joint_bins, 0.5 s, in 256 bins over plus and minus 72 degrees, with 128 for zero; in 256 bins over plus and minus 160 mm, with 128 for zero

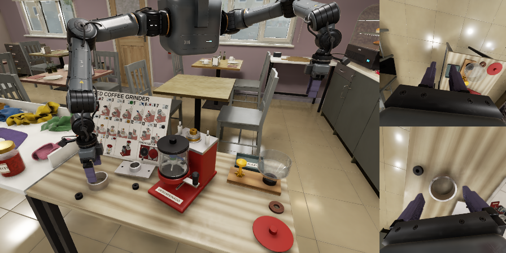R joints 80 72 -126 71 -46 10 19, 371 -626 813, 0 0 -100, -97 26 0, 94. L joints 108 22 -122 65 -74 25 -4, 619 241 1078, 0 0 -100, 71 -71 0, 34. Torso joints 487. Base. Camera 1095 -589 1344, -78 42 -47, 47 88 1

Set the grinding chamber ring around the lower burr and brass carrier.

114 119 129 116 140 133 132 255 128 128 128 128 128 128 128 91 128 128 128 128
